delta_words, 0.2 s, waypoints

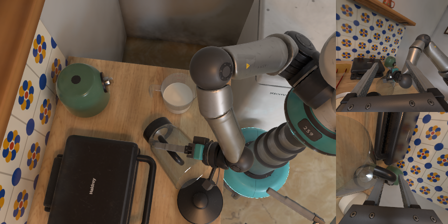R -15 900 192, -86 45 23, -48 -87 -9, 36. L 192 688 10, -82 7 56, 50 -39 78, 80. Camera 1072, 0 95 31, 100 0 0

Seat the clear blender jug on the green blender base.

R close 36 L right 0
